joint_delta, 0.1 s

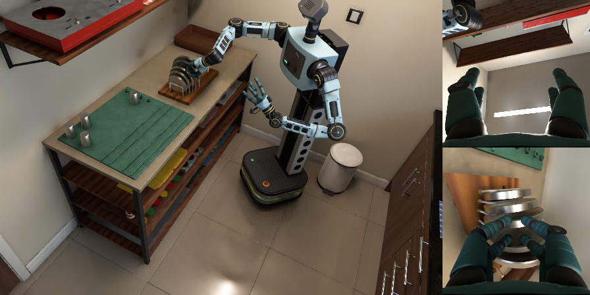R joints 85 37 -92 89 -139 92 -80, 620 -268 1022, 49 -51 -71, 49 -51 71, 13, tips 19 -14 131, 19 15 131, -19 14 131, -19 -15 131. L joints -11 46 -19 124 22 39 -84, 429 133 1167, 51 -58 64, 63 76 18, 112, tips 19 66 131, 19 -66 131, -19 -66 131, -19 66 131. Torso joints 747. Base. Camera 1136 1332 2128, -31 -63 -72, -93 35 10

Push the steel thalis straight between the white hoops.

R500483500482500499499501i500500500m500500500r500499500 Lt500500500i500500500m500500500r500500500 B500500500
